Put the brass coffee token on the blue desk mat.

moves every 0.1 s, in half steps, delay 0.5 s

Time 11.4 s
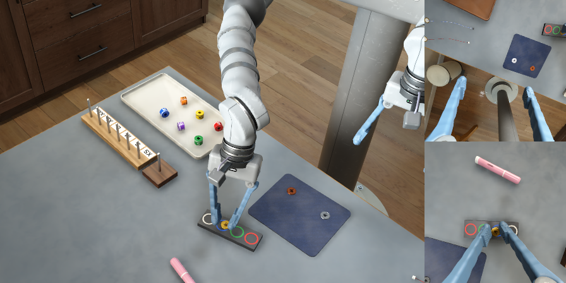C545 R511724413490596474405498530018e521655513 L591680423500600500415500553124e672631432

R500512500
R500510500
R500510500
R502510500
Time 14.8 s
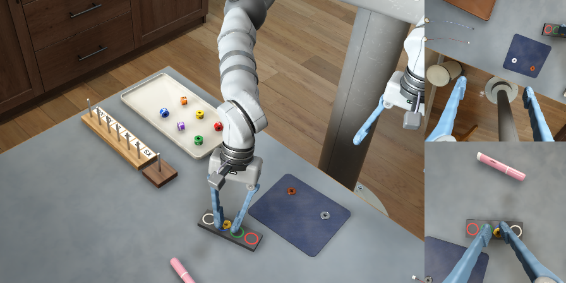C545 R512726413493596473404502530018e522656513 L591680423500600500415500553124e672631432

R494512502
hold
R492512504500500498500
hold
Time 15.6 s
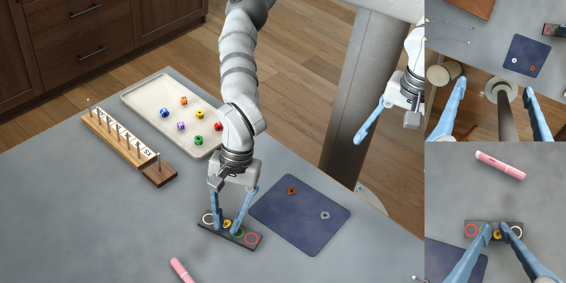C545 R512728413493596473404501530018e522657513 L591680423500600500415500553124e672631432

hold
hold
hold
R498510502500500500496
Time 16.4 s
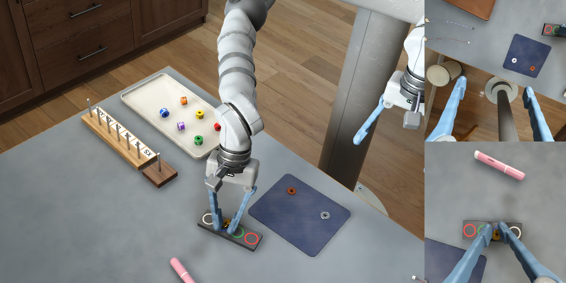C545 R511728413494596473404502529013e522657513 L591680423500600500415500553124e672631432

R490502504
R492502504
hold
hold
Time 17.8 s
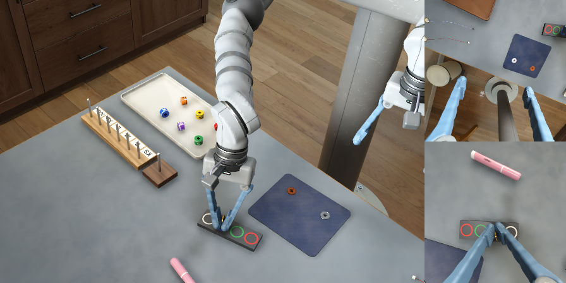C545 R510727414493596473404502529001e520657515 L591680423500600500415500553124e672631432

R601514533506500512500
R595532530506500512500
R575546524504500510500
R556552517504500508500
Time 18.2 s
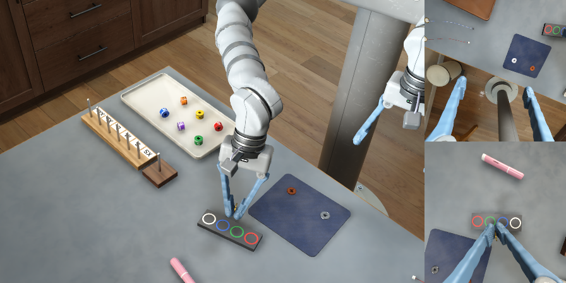C545 R518719416488596474404496529001e517656516 L591680423500600500415500553124e672631432

R532550511504500506500
R516542506
R508528502
R502518502
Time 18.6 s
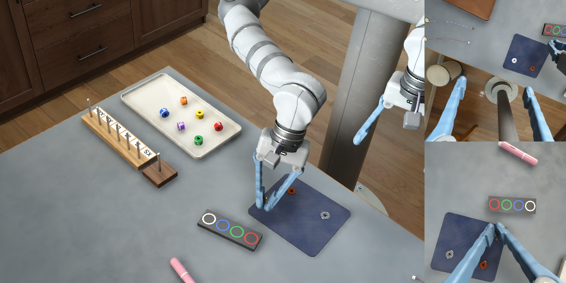C545 R534720422481595477405488529001e519658516 L591680423500600500415500553124e672631432

R500510500
R500504500
hold
hold
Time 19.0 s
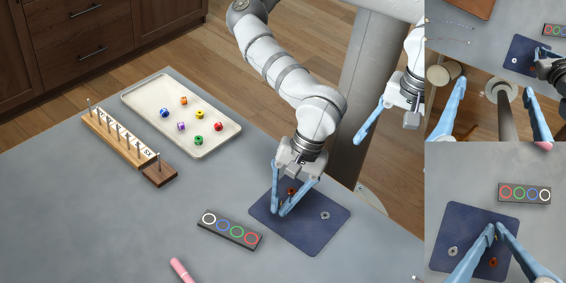C545 R541728424477595478406484529001e523662515 L591680423500600500415500553124e672631432

R500498500
R502494500500500502507
R502492498
R506490498500500500518
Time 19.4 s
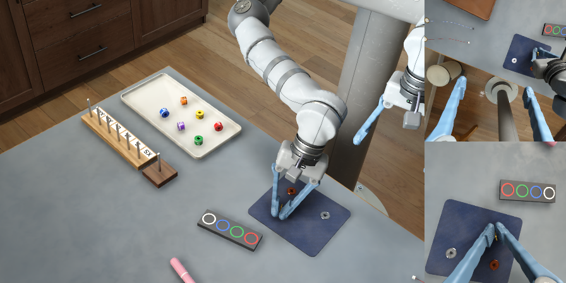C545 R541730424477595479406483529001e524663515 L591680423500600500415500553124e672631432

R506490498
R508494498500500500514
R508492498
R508490498500500500509
R508482498498500498500
R508468498498500496516
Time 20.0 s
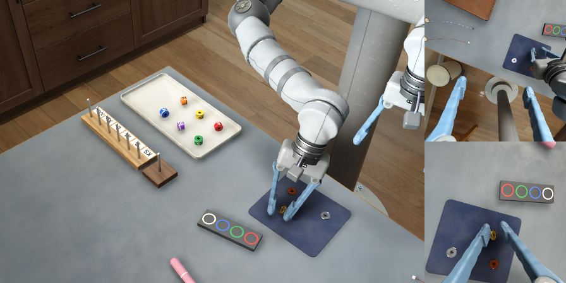C545 R542729424476595479406483529024e524663515 L591680423500600500415500553124e672631432

R512446500498500492500
R520424500496500488518e474466499
R530400505494500482500
R538388511495500480500
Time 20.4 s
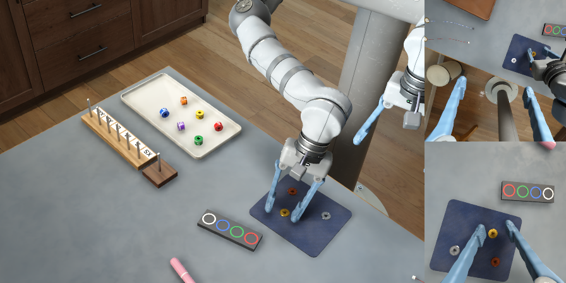C545 R543727424476595479406483529047e525662514 L591680423500600500415500553124e672631432

R540396513496500482500
R534418513496500486500
R524450509498500490500
hold
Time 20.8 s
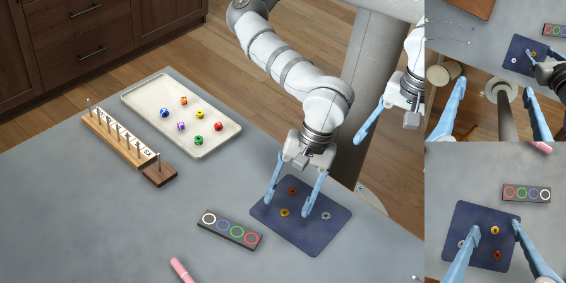C545 R545720424480595477405487529078e522660514 L591680423500600500415500553124e672631432

R504492502
hold
hold
hold
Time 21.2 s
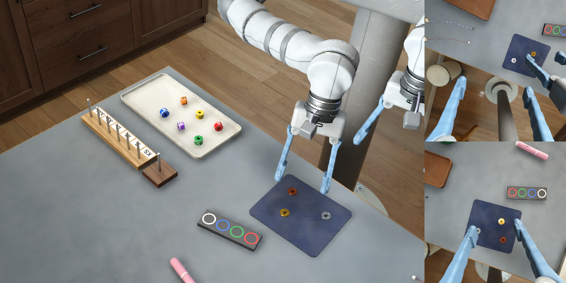C545 R551703425490596474404498529080e517653515 L591680423500600500415500553124e672631432

hold
hold
hold
hold
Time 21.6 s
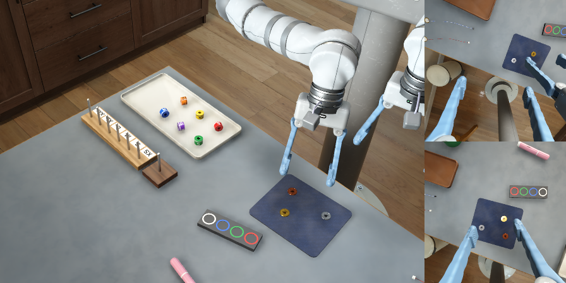C545 R553700426492596473404500529080e517651515 L591680423500600500415500553124e672631432

hold
hold
hold
hold
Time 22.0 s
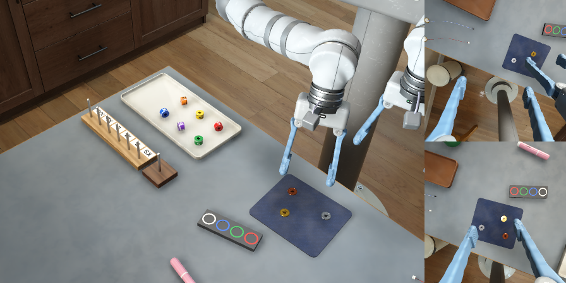C545 R552700426492596474404500529080e517651515 L591680423500600500415500553124e672631432

hold
hold
hold
hold
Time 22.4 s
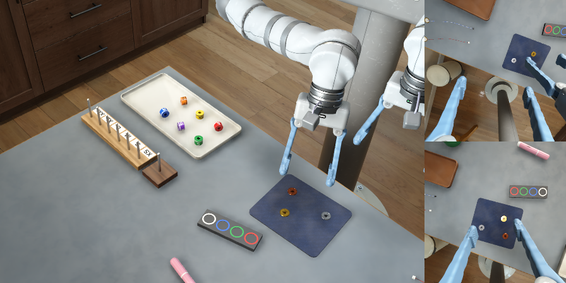C545 R552700426492596474404500529080e517651515 L591680423500600500415500553124e672631432

done
